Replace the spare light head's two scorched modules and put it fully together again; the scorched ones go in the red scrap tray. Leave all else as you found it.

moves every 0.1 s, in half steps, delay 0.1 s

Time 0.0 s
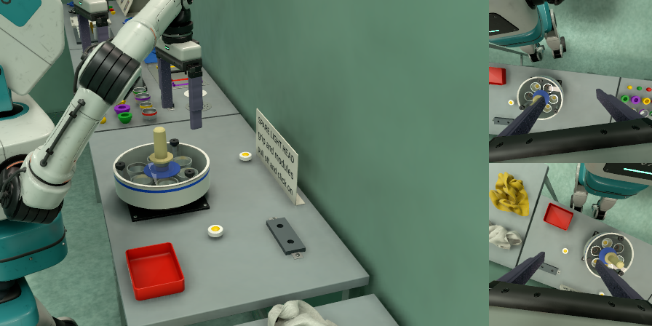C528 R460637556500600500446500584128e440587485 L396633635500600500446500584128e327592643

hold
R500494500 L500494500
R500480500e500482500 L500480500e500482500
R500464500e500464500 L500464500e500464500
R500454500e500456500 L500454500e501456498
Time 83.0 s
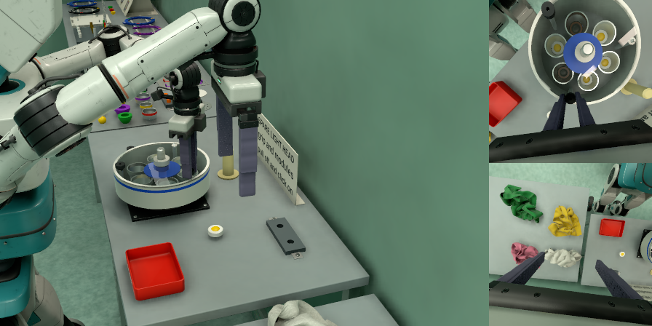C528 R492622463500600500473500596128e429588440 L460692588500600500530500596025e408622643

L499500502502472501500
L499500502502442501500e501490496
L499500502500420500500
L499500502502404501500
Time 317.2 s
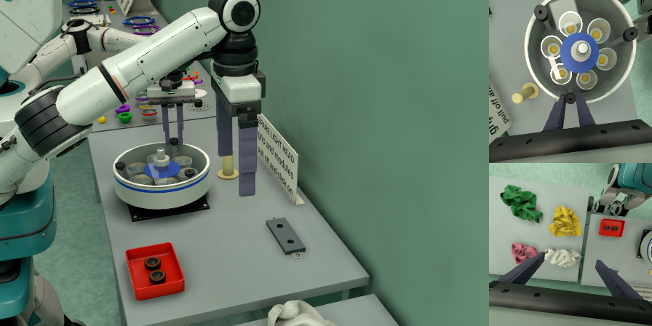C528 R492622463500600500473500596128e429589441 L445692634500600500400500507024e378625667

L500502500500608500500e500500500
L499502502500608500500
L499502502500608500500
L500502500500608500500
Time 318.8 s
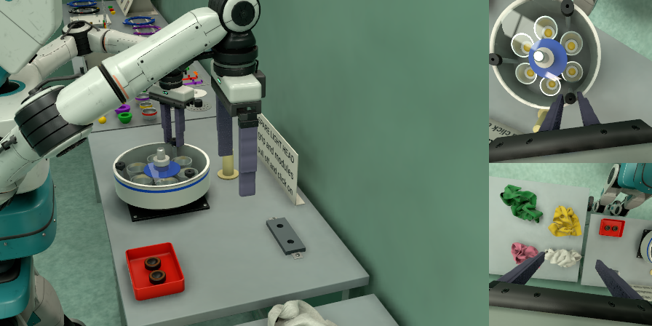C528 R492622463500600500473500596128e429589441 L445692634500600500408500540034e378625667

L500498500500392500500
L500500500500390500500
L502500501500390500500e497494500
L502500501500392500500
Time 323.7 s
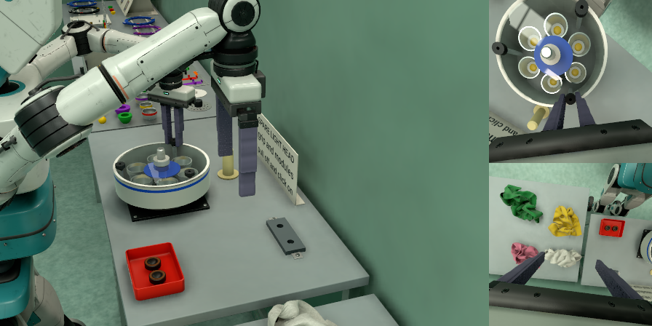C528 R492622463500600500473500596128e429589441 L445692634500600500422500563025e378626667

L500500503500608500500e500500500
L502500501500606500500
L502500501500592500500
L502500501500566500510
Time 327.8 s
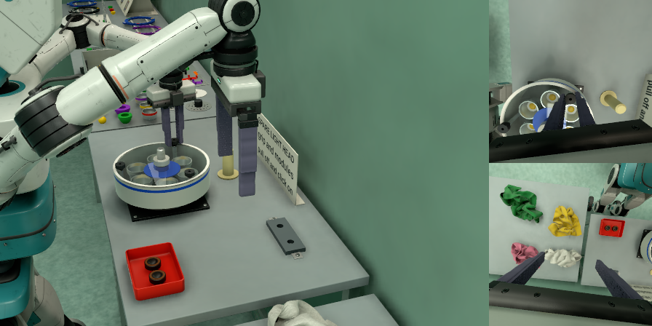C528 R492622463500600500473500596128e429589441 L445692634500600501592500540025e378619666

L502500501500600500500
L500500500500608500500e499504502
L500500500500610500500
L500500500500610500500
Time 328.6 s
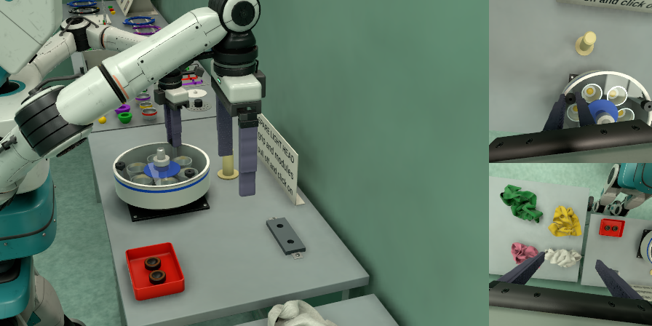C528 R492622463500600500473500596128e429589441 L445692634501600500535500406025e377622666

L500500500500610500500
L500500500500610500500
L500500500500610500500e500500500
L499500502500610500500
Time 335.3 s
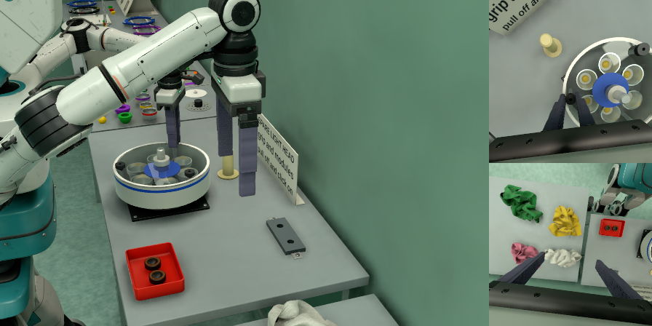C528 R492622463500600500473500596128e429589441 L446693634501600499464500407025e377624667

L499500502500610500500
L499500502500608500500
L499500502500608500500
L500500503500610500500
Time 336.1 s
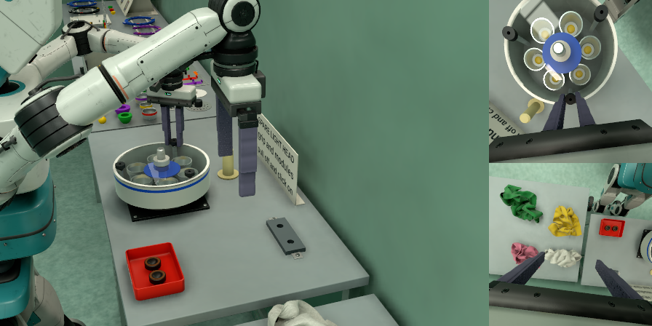C528 R492622463500600500473500596128e429589441 L445693634499600499411500545025e378626667

L500500503500610500500e500498500
L500500503500610500500
L502500501500606500500
L502500501500590500500
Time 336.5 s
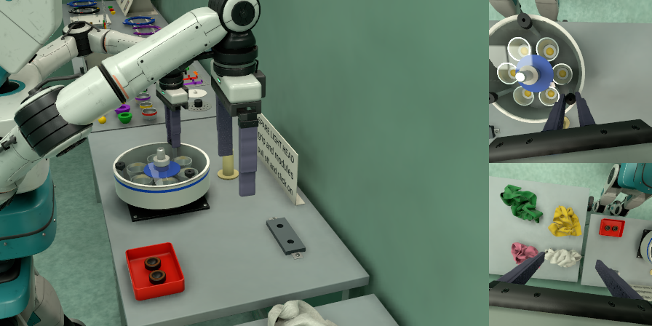C528 R492622463500600500473500596128e429589441 L445693634499600500474500596025e378626667

L502500501500566500510
L502500501498512499500
L502500501498458499500
L502500501500420500500e501494498
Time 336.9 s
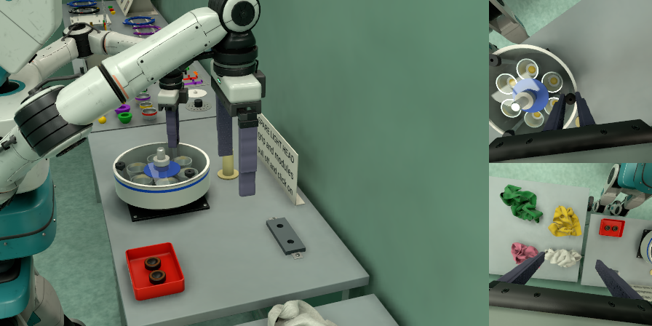C528 R492622463500600500473500596128e429589441 L445693634500600500502500600034e378627667

L500500500500398500500
L501498498500392500500
L498500499500392500500e497494500
L500502500500392500500
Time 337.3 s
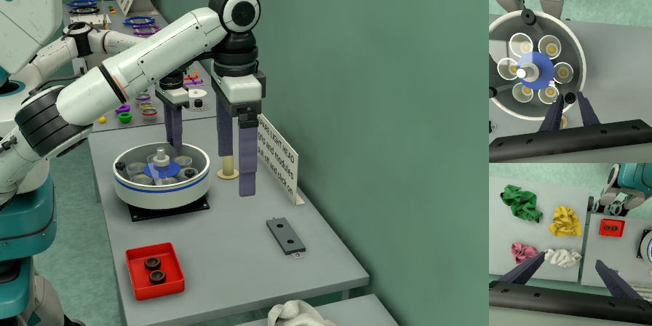C528 R492622463500600500473500596128e429589441 L445693634499600500433500574035e378626667

L500500500500392500500
L500500500500392500500e497492500
L500500500500392500500
L501500498500392500500
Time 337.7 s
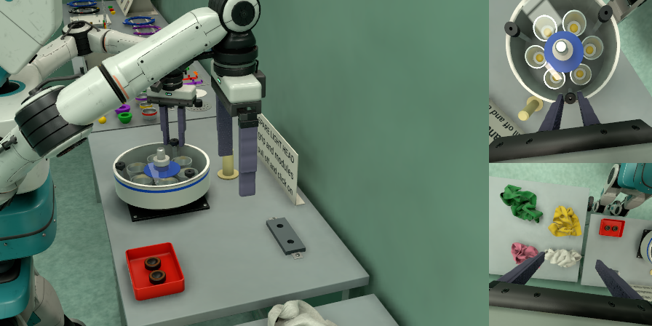C528 R492622463500600500473500596128e429589441 L445693634499600500400499501035e378624667

L501500498498392499500
L500500500498392499500e494492501
L499500502500392500500
L500500500500392500500
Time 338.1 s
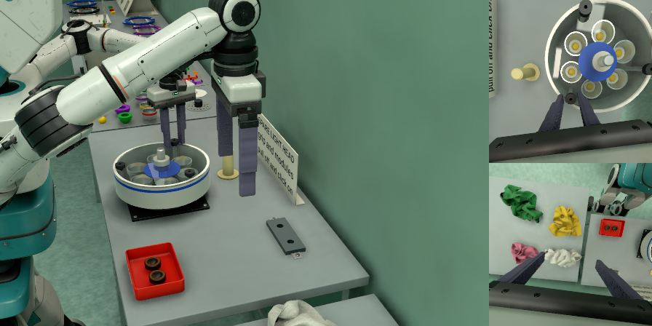C528 R492622463500600500473500596128e429589441 L445693634500600499432499427035e377623667

L500500500500392500500
L500500500500392500500
L500500500500390500500e503490497
L500500500500390500500
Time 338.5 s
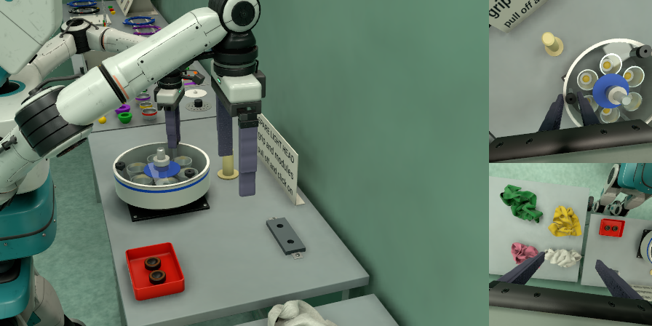C528 R492622463500600500473500596128e429589441 L445693634501600500507500400035e377622666

L500500500500392500500
L500500500500392500500
L500500500500392500500
L500500500500392500500e503490497
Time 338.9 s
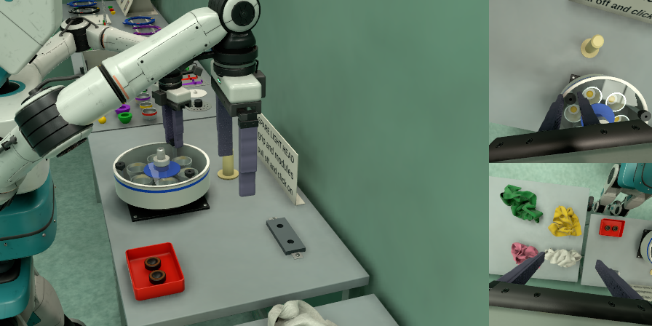C528 R492622463500600500473500596128e429589441 L446693634501600500579499438035e377622666

L500500500500392500500
L500498500500392500500
L500500500499396502483
L500500500500410500500e503490497
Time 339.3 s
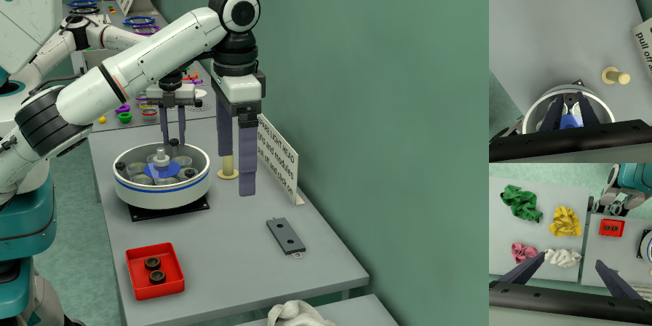C528 R492622463500600500473500596128e429589441 L445693634501600501599499515035e377620666

L500500500500430500500
L500500500500462500500
L500500500500488500500
hold
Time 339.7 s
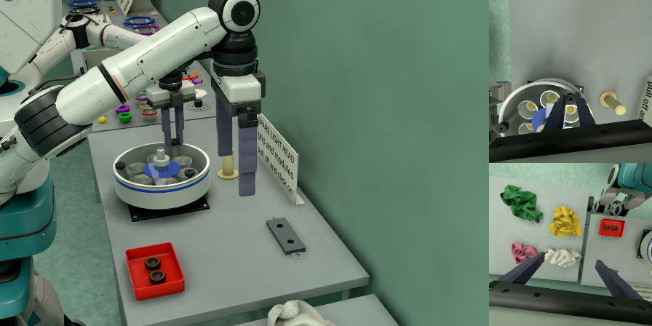C528 R492622463500600500473500596128e429589441 L445693634500600501584500555025e377619666

hold
L500500500500500500490
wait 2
L502500501500528500500
L502500501500556500500
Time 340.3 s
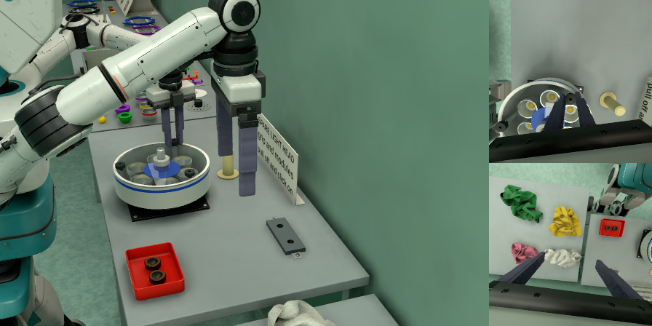C528 R492622463500600500473500596128e429589441 L445693634500600501588500548025e377619666

L500500500500580500500
L500500500500598500500
L500500500500604500500e500502500
L500500500500606500500
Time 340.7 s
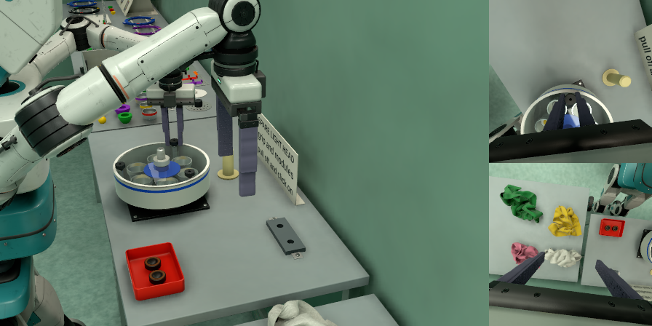C528 R492622463500600500473500596128e429589441 L445693634500600500598500481025e377621666

L500500500500606500500
L500500500500606500500
L500500500500606500500e499504502
L500500500500606500500
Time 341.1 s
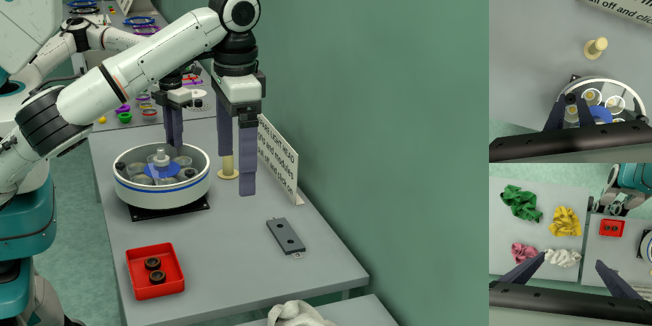C528 R492622463500600500473500596128e429589441 L445693634501600500554500416025e377622666

L500500500500606500500
L500500500500606500500
L500500500500604500500e500500500
L499500502500604500500
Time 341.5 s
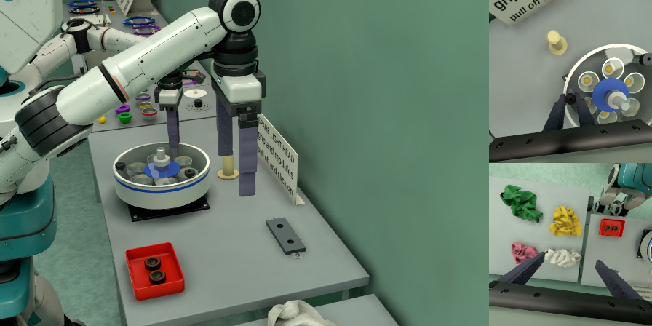C528 R492622463500600500473500596128e429589441 L446693634500600500477500403025e377623667

L499500502500606500500
L499500502500606500500
L499500502500606500500e500500500
L499500502500606500500
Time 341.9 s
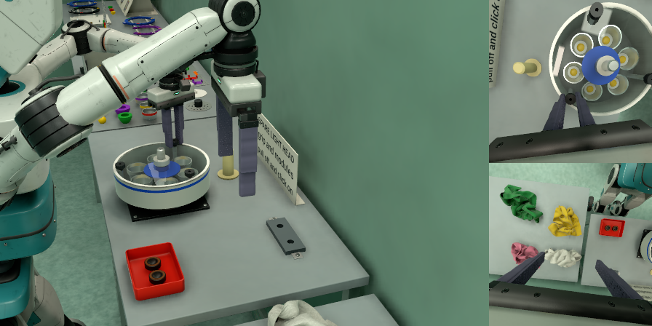C528 R492622463500600500473500596128e429589441 L445693634500600499414500450025e378624667

L499500502500606500500
L500500503500606500500
L500500503500606500500
L500500503500606500500e500500500
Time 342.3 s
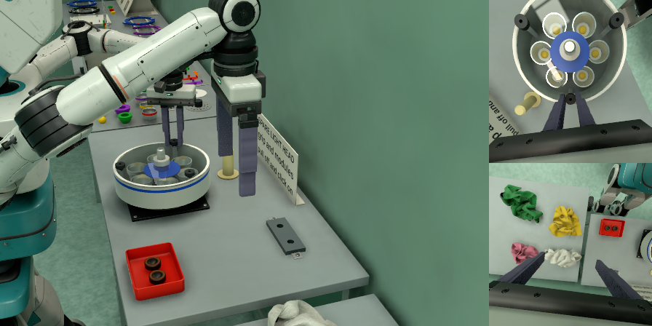C528 R492622463500600500473500596128e429589441 L445693634500600500404500528025e378626667

L500500503500606500500
L500500503500606500500
L500500503500606500500
L500500503500604500500e500500500
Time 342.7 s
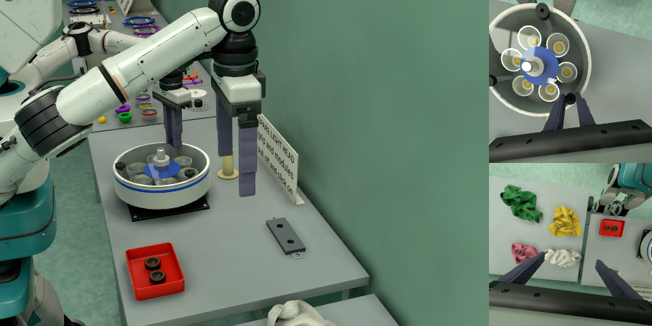C528 R492622463500600500473500596128e429589441 L445693634499600500452500588025e378626667

L500500500500590500500
L499500502500570500500
L499500502500542500500
hold
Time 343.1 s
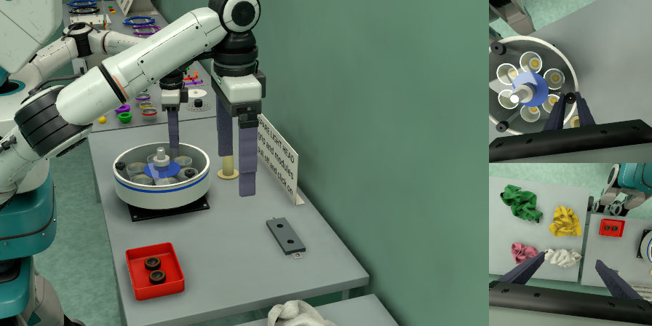C528 R492622463500600500473500596128e429589441 L445693634500600500501500600024e378627667

hold
L499500502502504501516
hold
hold
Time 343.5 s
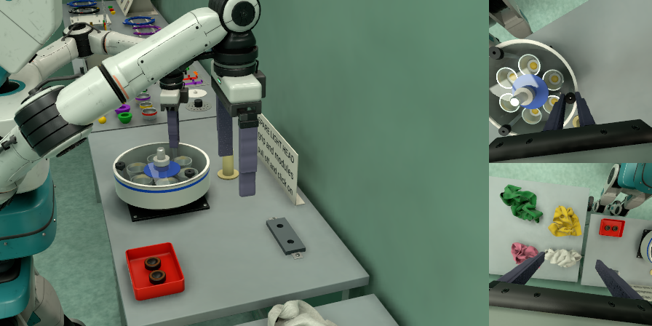C528 R492622463500600500473500596128e429589441 L445693634499600500502500600035e378627667

hold
hold
L501494498
L500486500
L503474500
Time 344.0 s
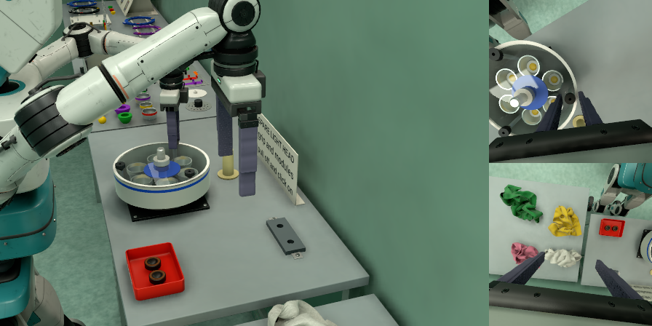C528 R492622463500600500473500596128e429589441 L445692634499600500503500600040e378626667

L507468501500496500516
L532470502500488500500
L557478505500480500500
L581492509500468500500e563484464
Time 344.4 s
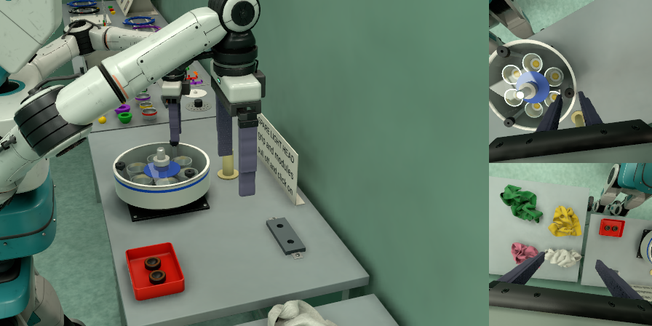C528 R492622463500600500473500596128e429589441 L450686635499600500497500600040e384624664

L595506510500456500500
L601516509501452498500
L598524510501450498500
L585528510501452498500
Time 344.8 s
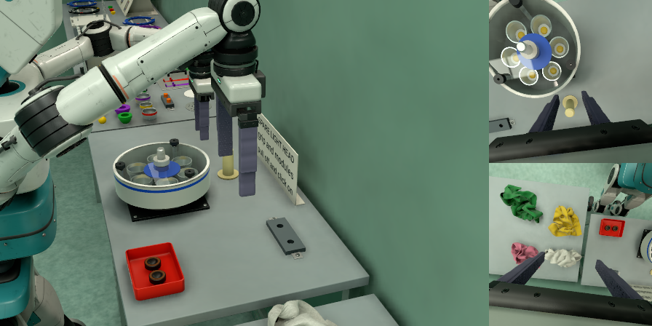C528 R492622463500600500473500596128e429589441 L471687636498600500465500594056e401624652

L566528507501456498500
L542524506503468497500
L522518505503482497500
L510510503501492498500
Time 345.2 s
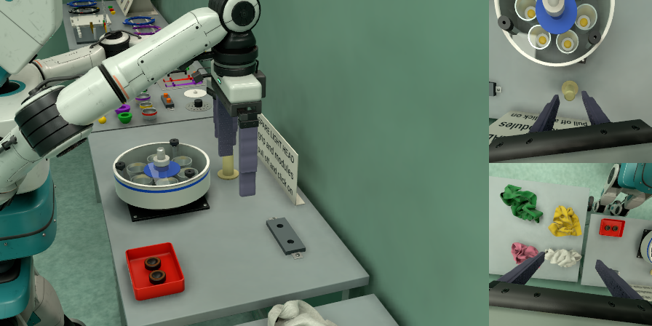C528 R492622463500600500473500596128e429589441 L483693638499600500440499580056e409627643

hold
hold
hold
L500508500
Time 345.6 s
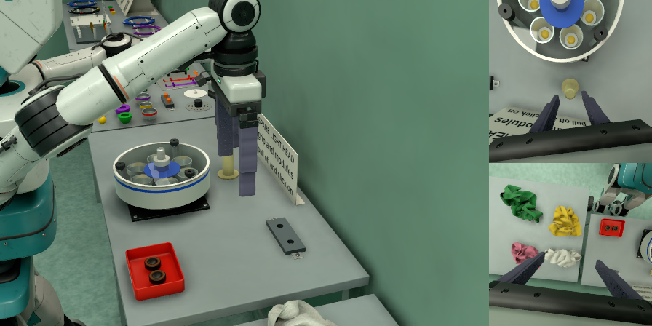C528 R492622463500600500473500596128e429589441 L484693638499600500438499579056e409627643

L500518500
L498530499498498499500
L498534499500498497500
L500536500501500498500
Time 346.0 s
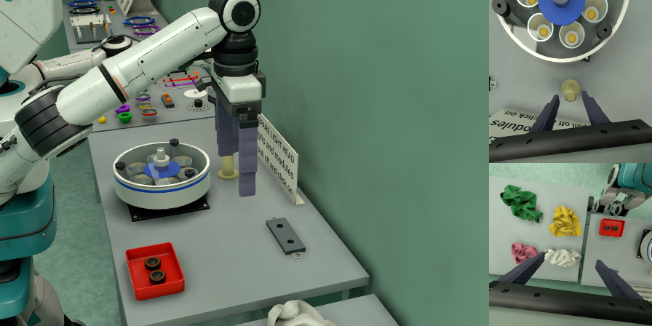C528 R492622463500600500473500596128e429589441 L484699638500600500438500578056e409630644

L500536500
L501536498
L500536500
L500536500
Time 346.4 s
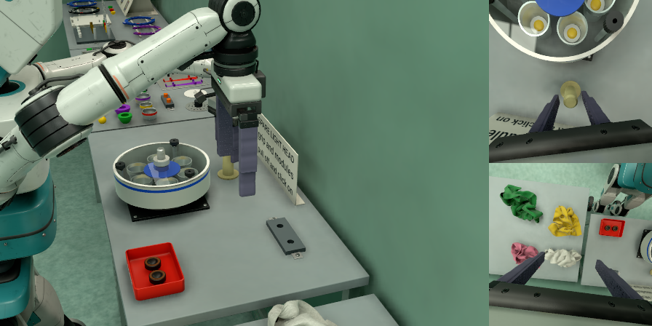C528 R492622463500600500473500596128e429589441 L484707638500600500438500579056e409634644

L500532500
L500524500
L502514501
L500506500
